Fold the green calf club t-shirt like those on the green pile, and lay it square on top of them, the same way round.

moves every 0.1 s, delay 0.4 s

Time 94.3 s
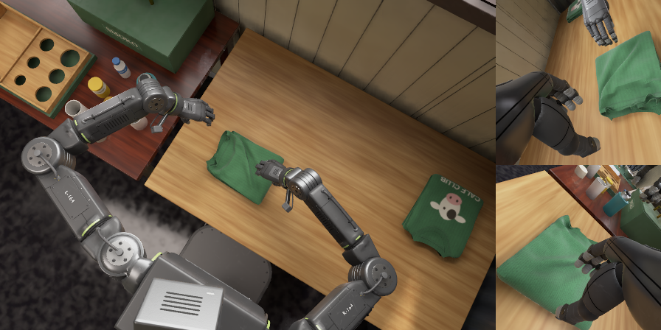C580 R520788289500600500415500552055t512506605i518573605m503573605r489574602l477575592e582740217 L463764329500600500400500501049t513491605i518430605m503430605r489429602l476427592e379717288

R500502499501500501500
R499504499501499502500r500499500l500499500
R499508499502499504500t501505500i500497500m500498500e500504497
R499511499503499505500t501501500i500498500r500498500l500498500
R498515499504499507500t501505500i500497500r500498500
R498517499505499508500t501514499i499492500m500495500r500497500l500498500
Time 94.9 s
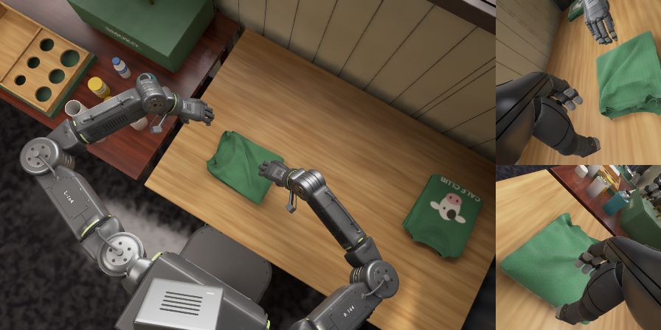C580 R520789289499600501415499552055t512506605i518573605m503573605r489574602l477575592e582740216 L462764328500600500400500501049t513491605i518430605m503430605r489429602l476427592e379717288

R499519499506499508500t500502500i500499500m500499500l500498500
R499519499506499508500t500508499i500495500m500496500r500498500l500498500
R499519499505499507500t499494500i500502500m500499500
R499519499504500506500i500501500
R499519499503500505500
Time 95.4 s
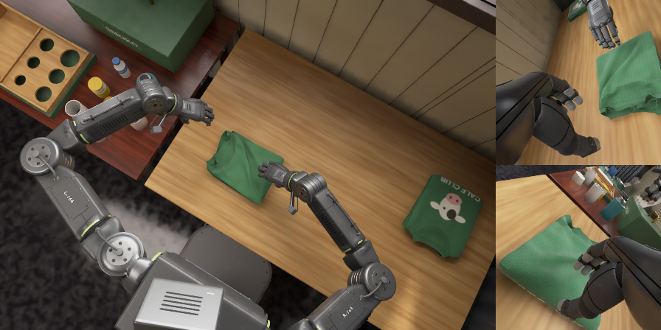C580 R519795290488599507414487550041t513515604i518568605m503570605r489570602l477571592e581745213 L462764328500600500400500501049t513491605i518430605m503430605r489429602l476427592e379717288

R499519499
R500518499502500502500
R500516499
R500512499501500501500
R500509499501500501500
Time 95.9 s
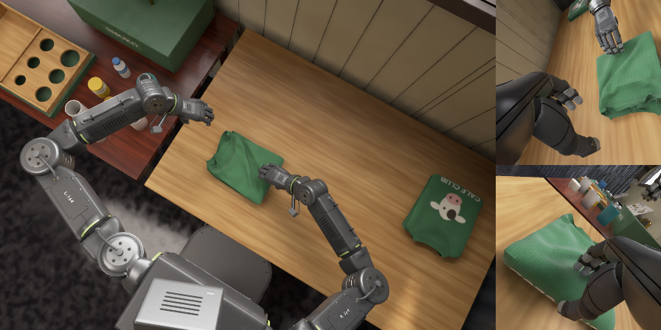C580 R519803290481598511416478549045t512510604i518568605m503568605r489569602l477571592e579752210 L462764328500600500400500501049t513491605i518430605m503430605r489429602l476427592e379717288

R500505499
hold
hold
hold
R499503500t500503500i500499500m500499500r500495500l500495500
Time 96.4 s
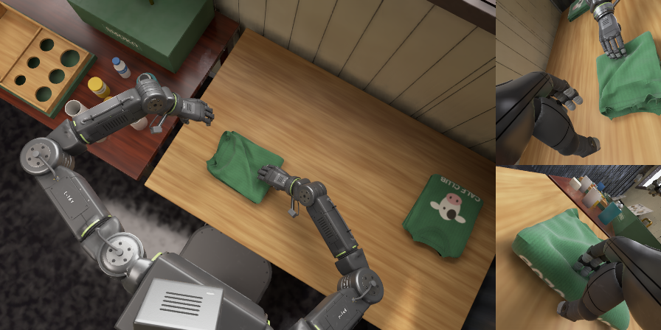C580 R519807290480597512416476548045t513510604i518568605m503568605r489569602l477571592e577755209 L462764328500600500400500501049t513491605i518430605m503430605r489429602l476427592e379717288

R498503500t500508500i500496500m500498500r500494500l500494500
R497503500t501515498i500492499m500496499r500494500
R496503500t501516498i500492499m500496499l500497500
R496502501t501519496i500490498m500493499r500495500l500496500
R497500500t501516495i500490498m500492499r500495500l500495500
R498500500t501513496i500490498m500493499r500494500l500495500
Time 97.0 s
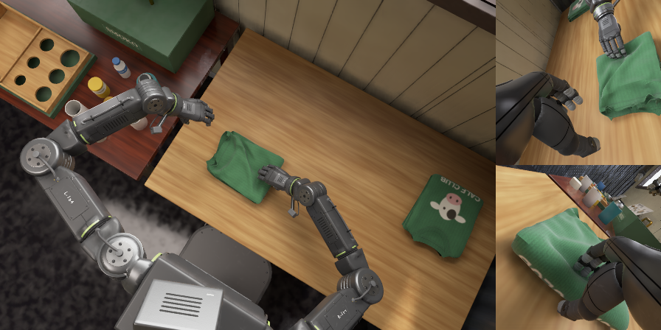C580 R518808290480597512416476549037t513516604i518565605m503566605r489565602l477565592e577755210 L463764328500600500400500501049t513491605i518430605m503430605r489429602l476427592e379717288

R498501500i500492499m500494500r500495500l500495500
R498501500t500504500r500495500l500495500
R498501500t500505499i499494499m500496500r500495500l500496500
R498501500t500504500m500496500r500495500l500496500
R498502500t501506498i500493498m500496499
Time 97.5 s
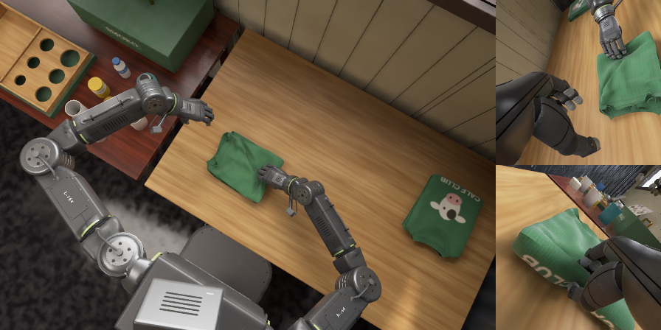C580 R517808291479597512416476548007t514536600i518554604m503556604r489557602l476558592e576755210 L462764328500600500400500501049t513491605i518430605m503430605r489429602l476427592e379717288

R497502500m500496499r500496499l500497500
R497502500t501508497i500492498m501496499
R497502500t501510496i499492498m501496499r500497500
R498503500i499492498m500496499r500497500l501499500
R498503500t502511495i499491497m500496499l501498500
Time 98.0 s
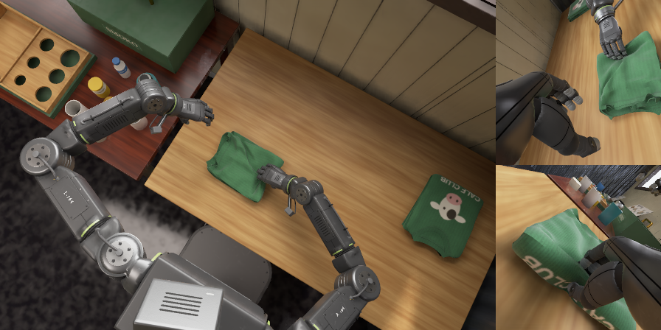C580 R516808291479597513416476548004t513536601i518552604m503553604r489553603l476553592e576756211 L462764328500600500400500501049t513491605i518430605m503430605r489429602l476427592e379717288

Rt502510496r500497500
Rt502511496m500496499
Rt502512495m500496499
Ri500491497
Ri500490497m500496499l500499500
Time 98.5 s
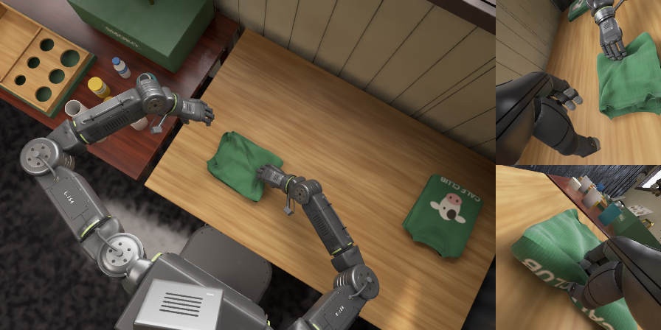C580 R515808292479597513416476548003t513535601i517551604m503551604r489549602l477550592e575756211 L462764328500600500400500501049t513491605i518430605m503430605r489429602l476427592e379717288

hold
Rt502513495m501495499r500498500
hold
Rl500499500
Rt502514494i500489496m500495498r501497499
Rl500499500
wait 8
R500500499
R499496499
R499491500499500499500
R498485500m500495498r500498500
R497479500499500499500e505487507 L500499498
R496475501499500499500
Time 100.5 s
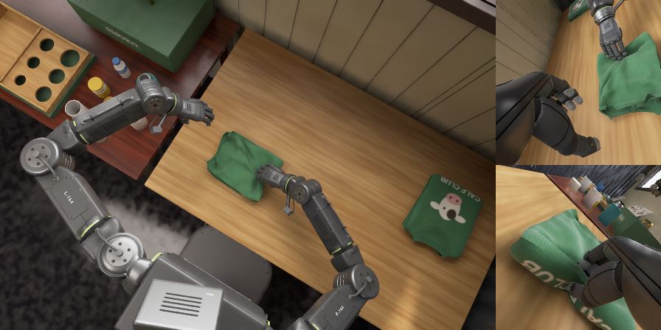C580 R515808292479597513416476548002t513536602i518551605m503550605r490548602l477548592e575756212 L462764328500600500400500501049t513491605i518430605m503430605r489429602l476427592e379717288

R495473501499500498500
R494473502498500498500
R493473503498500497500
R492474504
R492474504499500497500
